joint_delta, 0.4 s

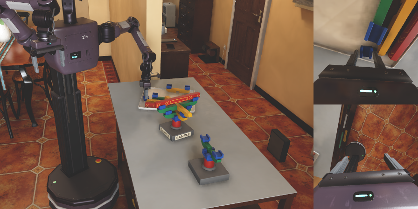R joints -6 146 26 103 -84 57 124, 409 -305 496, 0 1 -100, 0 -100 -1, 110. L joints 89 114 -128 121 -55 -19 -33, 198 444 41, 0 0 -100, 83 -56 0, 45. Torso joints 813. Base. Camera 1642 -834 977, -64 61 -46, 68 73 2

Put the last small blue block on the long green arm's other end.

R501500500500499500500500 L441463515487550510511460 B500500500
